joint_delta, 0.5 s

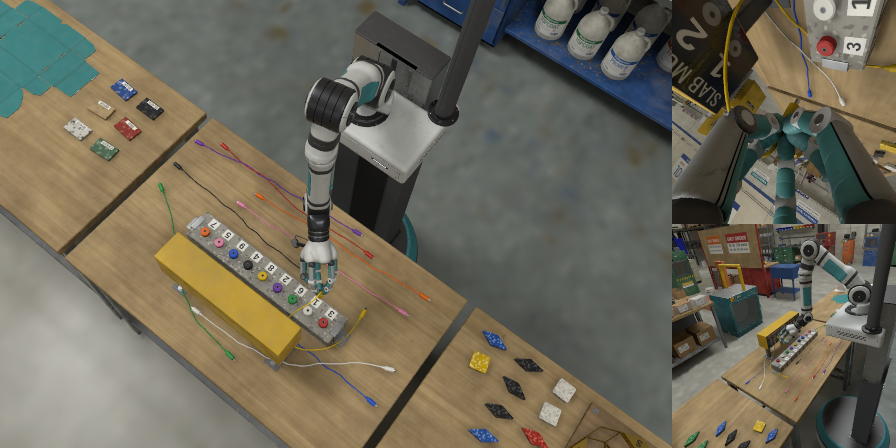R joints -13 43 137 -29 -49 -77, 504 196 225, 56 51 -66, -54 82 17, 7, tips 0 -12 145, 10 -4 144, 7 8 144, -5 11 145, -10 -5 145. Torso joints 935. Base. Camera 1022 525 1965, -37 -22 -90, -61 79 6

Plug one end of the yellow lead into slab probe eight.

R345488506501487495493t500505498i495502497m495495497r503491495l508505495 B500500500
